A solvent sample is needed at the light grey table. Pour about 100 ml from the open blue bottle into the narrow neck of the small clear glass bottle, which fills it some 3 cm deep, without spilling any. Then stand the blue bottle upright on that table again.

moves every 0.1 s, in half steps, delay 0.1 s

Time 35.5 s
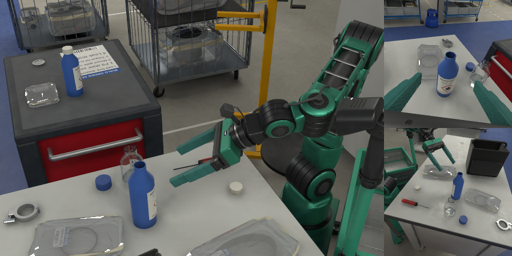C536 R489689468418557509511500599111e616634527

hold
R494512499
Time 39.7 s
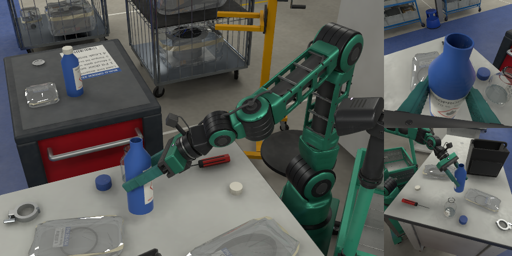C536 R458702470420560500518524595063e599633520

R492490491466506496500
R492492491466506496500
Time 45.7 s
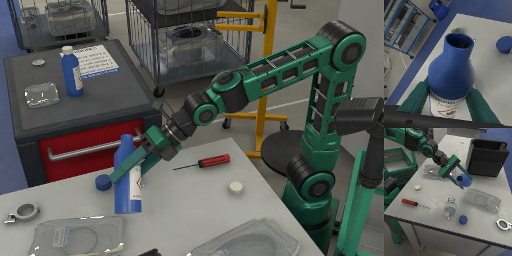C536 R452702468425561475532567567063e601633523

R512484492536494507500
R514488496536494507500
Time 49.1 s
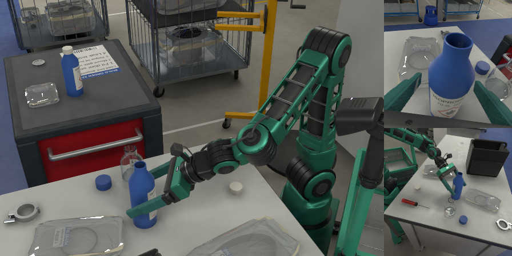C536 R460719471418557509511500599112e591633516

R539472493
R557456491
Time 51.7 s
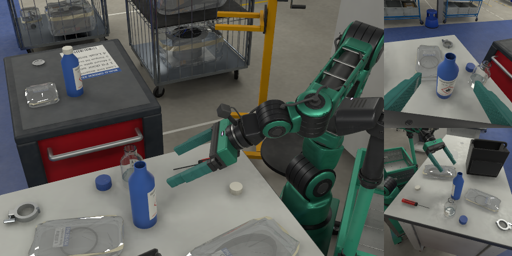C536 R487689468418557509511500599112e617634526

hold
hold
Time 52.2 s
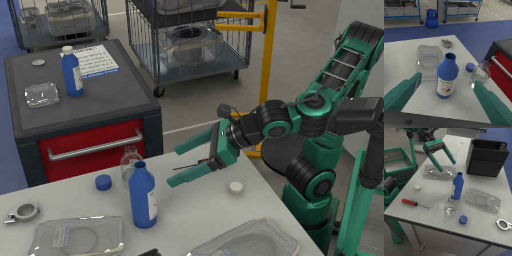C536 R487689468418557509511500599112e617634526

done
